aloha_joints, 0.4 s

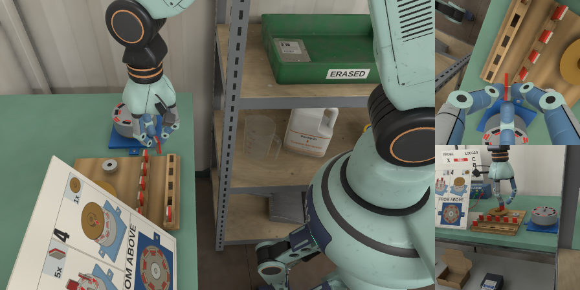R joints 15 14 111 4 47 -13, 411 -105 120, 0 2 -100, 100 -8 0, 11, tips 0 -11 147, 9 6 148, -17 9 146. Torso joints 269. Base. Camera 336 367 584, -8 -69 -72, -100 8 4
[0.257, 0.239, 1.945, 0.072, 0.825, -0.223, 0.08, 0.000, -0.011, 0.147, 0.009, 0.006, 0.148, -0.017, 0.009, 0.146, 0.269, 0.000, 0.000, 0.000]

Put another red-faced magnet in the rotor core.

[0.434, 0.375, 1.722, 0.096, 0.925, -0.862, 0.00, 0.000, -0.004, 0.144, 0.000, -0.005, 0.141, -0.017, 0.009, 0.146, 0.269, 0.000, 0.000, 0.000]
